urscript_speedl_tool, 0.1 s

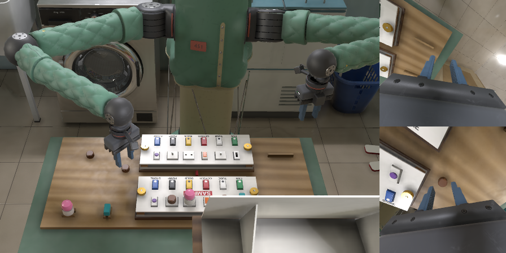R -196 1166 1087, 0 100 0, -69 0 -72, 41. L 411 1052 1190, 0 100 0, 96 0 29, 38. Base. Camera 1232, 1 68 73, 100 -2 0

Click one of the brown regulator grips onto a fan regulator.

speedl(in_tool([-0.003, -0.004, 0.026, 0.00, 0.00, 0.00]), a=5) # right
rq_move(160) # right
speedl(in_tool([0.000, 0.000, 0.000, 0.00, 0.00, 0.00]), a=5) # left
rq_move(167) # left
set_base([0.000, 0.000, 0.00])
